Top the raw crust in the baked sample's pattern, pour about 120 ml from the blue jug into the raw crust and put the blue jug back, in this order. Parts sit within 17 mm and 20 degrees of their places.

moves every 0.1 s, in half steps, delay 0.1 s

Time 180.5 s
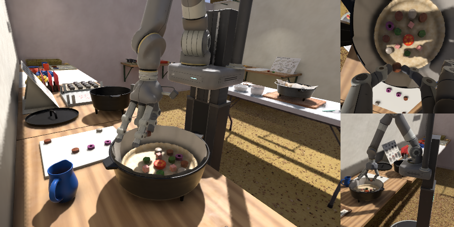C521 R484574401499600497459497409022t500475675i530619662m500521678r470620661e509417442

R497576499
R498572501m500498499
R501554502
R500532500
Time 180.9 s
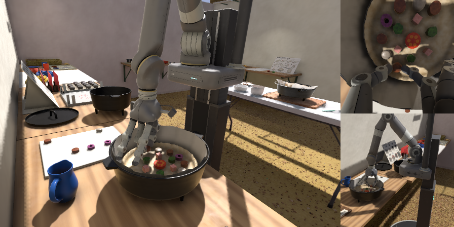C521 R484591401499600498459498409022t500475675i530619662m500520678r470620661e501428429

R500512500
R501502502
hold
hold
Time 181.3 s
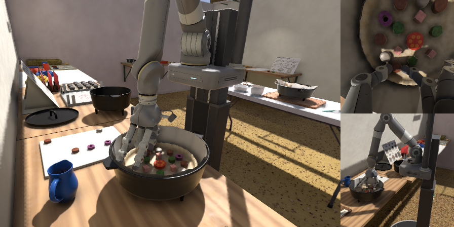C521 R484593401499600497459497409022t500475675i530619662m500520678r470620661e500429428

Ri500502498m500499500
Rt500501500i500501500m500499500
Rt500499500m500501500
Rt500497500i500501499m500503500
hold
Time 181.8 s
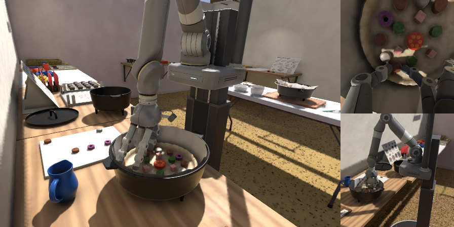C521 R484593401499600497459497409023t500475676i530619662m500521678r470620661e500429428

hold
R500494500t500499500i500502498m500502500r500502498
R502480499i500503497r500503497
R503460498i500504496r500504497
